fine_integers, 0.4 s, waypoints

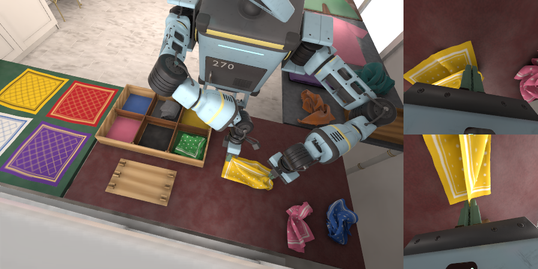R 431 67 53, 27 0 -96, 96 -2 27, 2. L 463 266 52, 0 0 -100, 73 69 0, 2. Base. Camera 785 -43 793, -51 -4 -86, -22 97 9
43083,6657,5321,20952,20580,2937,171,46333,26553,5184,12394,28840,9,189,0,0,0

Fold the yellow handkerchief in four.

40616,6797,2932,20446,20115,3789,0,44100,26556,2866,13021,28562,-10,0,3,1,0
